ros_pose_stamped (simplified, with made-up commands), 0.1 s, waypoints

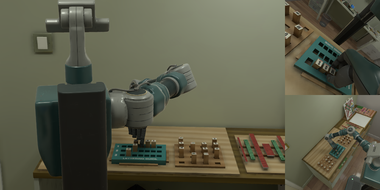R 512 -264 50, -1 0 -100, -98 22 1, 6, tips 15 32 124, 16 60 126, 7 45 62, -10 43 56, -22 42 51. Base. Camera -1240 45 830, 94 -17 -31, -17 -98 0
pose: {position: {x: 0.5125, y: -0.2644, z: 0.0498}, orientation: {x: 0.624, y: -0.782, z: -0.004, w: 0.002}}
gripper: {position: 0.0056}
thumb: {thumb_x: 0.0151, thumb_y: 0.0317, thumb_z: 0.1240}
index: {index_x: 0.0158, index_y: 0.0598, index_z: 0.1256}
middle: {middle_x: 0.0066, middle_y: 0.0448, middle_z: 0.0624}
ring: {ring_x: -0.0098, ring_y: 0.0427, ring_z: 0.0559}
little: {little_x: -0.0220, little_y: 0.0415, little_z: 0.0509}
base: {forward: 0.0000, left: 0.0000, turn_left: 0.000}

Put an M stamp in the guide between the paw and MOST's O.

pose: {position: {x: 0.5122, y: -0.2646, z: 0.0490}, orientation: {x: 0.622, y: -0.783, z: 0.000, w: 0.002}}
gripper: {position: 0.0077}
thumb: {thumb_x: 0.0150, thumb_y: 0.0297, thumb_z: 0.1240}
index: {index_x: 0.0157, index_y: 0.0608, index_z: 0.1256}
middle: {middle_x: 0.0065, middle_y: 0.0442, middle_z: 0.0631}
ring: {ring_x: -0.0099, ring_y: 0.0429, ring_z: 0.0557}
little: {little_x: -0.0213, little_y: 0.0406, little_z: 0.0515}
base: {forward: 0.0001, left: 0.0000, turn_left: 0.000}
